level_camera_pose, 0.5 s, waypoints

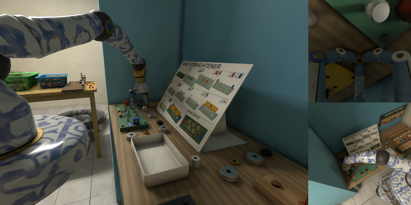R -71 281 847, 5 100 6, -49 -3 87, 15, tips 0 -16 132, 14 8 132, -13 7 132. Base. Camera 280, 0 29 96, 100 -1 0
R482570462505600506451497587015t500500500i500500500m500500500 B500500500

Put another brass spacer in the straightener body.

R481554460505600506451497587001t500503499i496498498m505497497
